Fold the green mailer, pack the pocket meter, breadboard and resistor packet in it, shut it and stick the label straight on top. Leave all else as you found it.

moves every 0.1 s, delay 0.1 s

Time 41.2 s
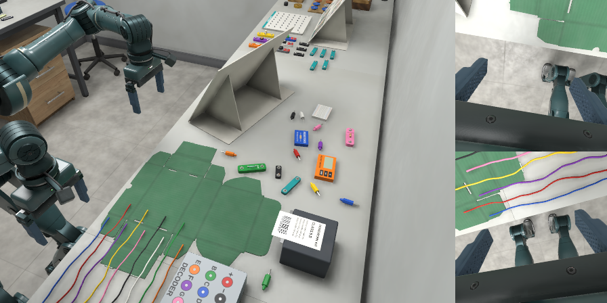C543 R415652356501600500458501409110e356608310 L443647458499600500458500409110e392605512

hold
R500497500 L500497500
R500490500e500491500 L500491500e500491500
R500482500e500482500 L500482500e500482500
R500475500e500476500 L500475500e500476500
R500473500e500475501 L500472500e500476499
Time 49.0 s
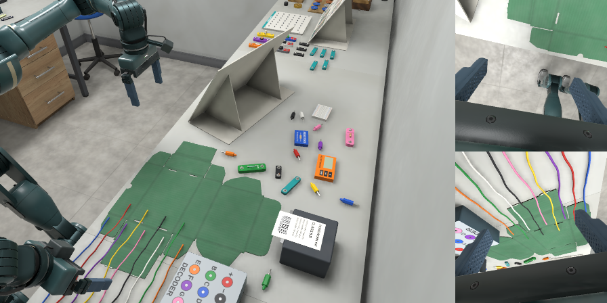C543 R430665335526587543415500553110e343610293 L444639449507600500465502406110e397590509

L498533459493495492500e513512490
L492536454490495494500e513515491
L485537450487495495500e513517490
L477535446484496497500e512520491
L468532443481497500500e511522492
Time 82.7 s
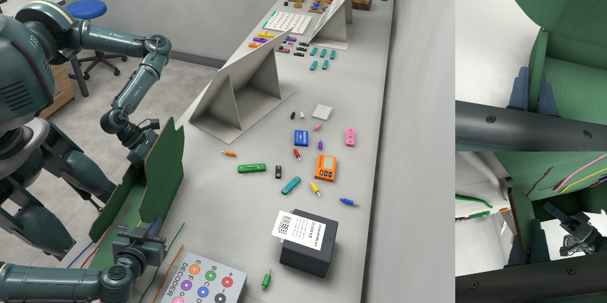C543 R457681376518534592402501519002e375644324 L456690426562577486478500402009e444629504

hold
hold
hold
hold
hold
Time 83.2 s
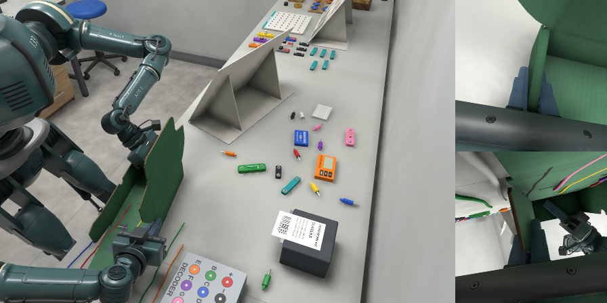C543 R457681376518534592402501519002e374644324 L456690426561578486478500402009e444629504

L502512499
hold
hold
hold
hold
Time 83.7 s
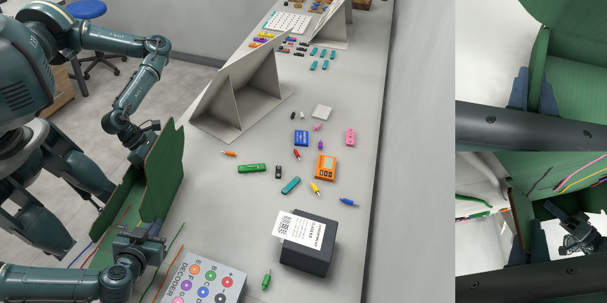C543 R457681376518534592402501519002e374644324 L456691426561578486478500402009e444629504

hold
hold
hold
hold
hold
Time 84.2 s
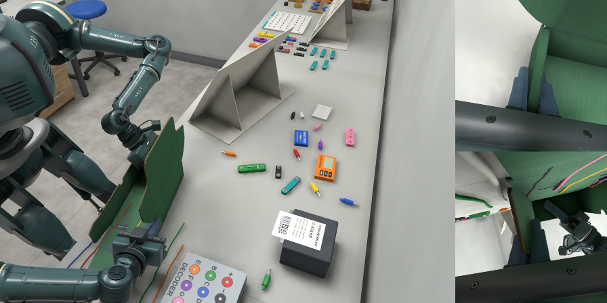C543 R457681376518534592402501519002e374644324 L456691426561578486478500402009e444630504

hold
hold
L502512499500500499510
L502512499500500499504
hold
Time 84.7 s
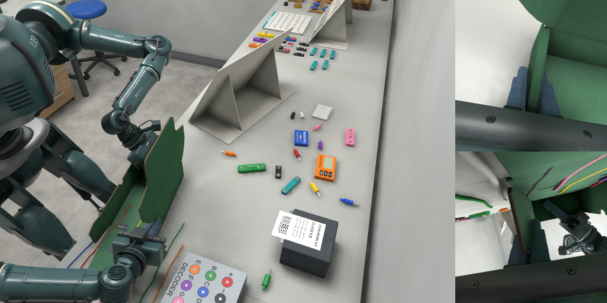C543 R457681376518534592402501519002e374644324 L456691426560578486478499402016e444630504

L503512499
L503514500
L503515500
hold
hold
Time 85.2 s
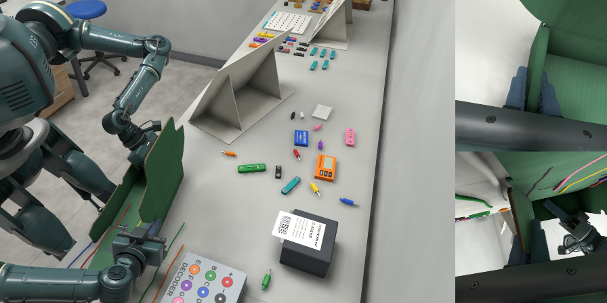C543 R457681376518534592402501519002e375644324 L455691426559579485477499403013e444630505

hold
hold
hold
hold
L504516500
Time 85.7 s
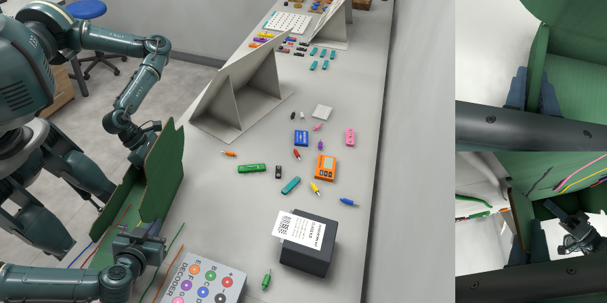C543 R457681376518534592402501519002e375644324 L455691426559580485477498403013e444630505

L504517500
hold
hold
hold
hold
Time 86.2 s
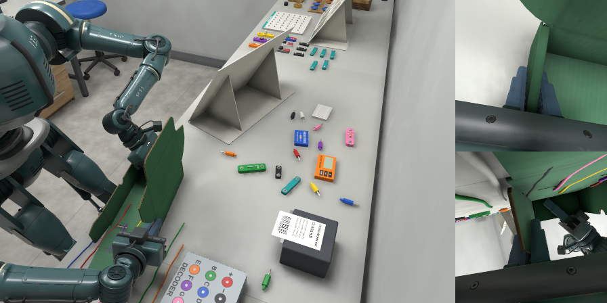C543 R457681376518534592402501519002e375644324 L455691426558580485477498403013e444630505

hold
hold
R499503501499498501511 L504510500501499496495
R499502501 L504504500
R500500501500499501500 L504501500
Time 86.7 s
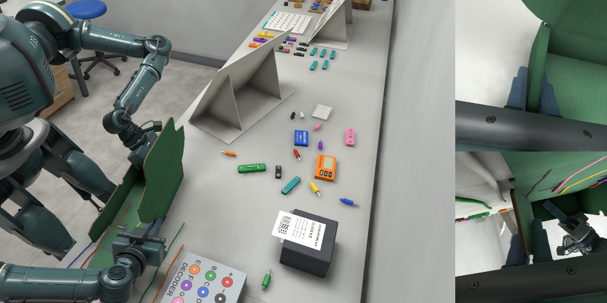C543 R456682376517534592402501518010e375644324 L455691426558580485477499403010e444630505

L504498501
R501499501498500501500 L504499507
R502500503496500501500 L505500514500499497497e499497510
R502500504494500501500 L506501520e499495518
R503501504493500501500 L507502525e498493524
